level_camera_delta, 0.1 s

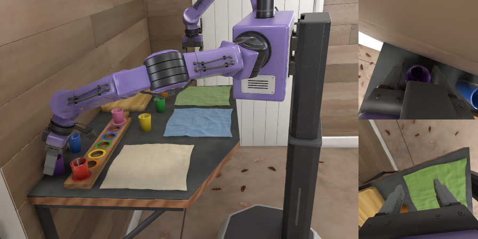R 41 398 1539, 0 100 0, 96 0 -29, 70. L -435 502 822, -42 91 -2, -5 0 100, 66. Base. Camera 540, -3 42 91, 100 8 0

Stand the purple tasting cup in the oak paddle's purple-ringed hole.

R500500500 L500500500500500500497 B500500500
